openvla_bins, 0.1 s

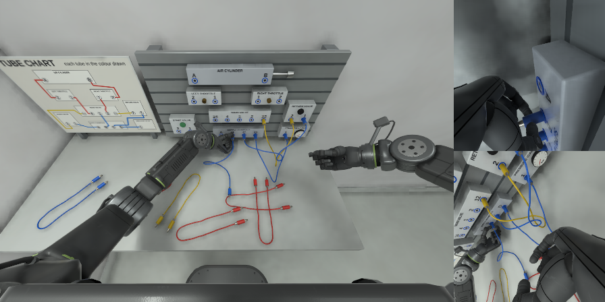R 240 8 493, -100 1 8, 8 12 99, 15, tips 14 20 90, 14 58 91, 5 36 62, -8 34 55, -18 32 50. L 33 -58 746, 85 -41 34, 0 -64 -76, 3, tips 14 -28 91, 15 -49 93, 5 -38 53, -9 -36 47, -18 -35 42. Base. Head 0 52. Camera 612, 0 -62 -78

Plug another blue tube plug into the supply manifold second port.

116 132 134 144 120 106 48 128 128 128 128 128 128 128 128 128 128 128 128 128 128 128 128 128 128 128 128 128 21 128 132 128 127 123 128 128 128 130 128 128 130 128 128 129 128 128 128 128 128
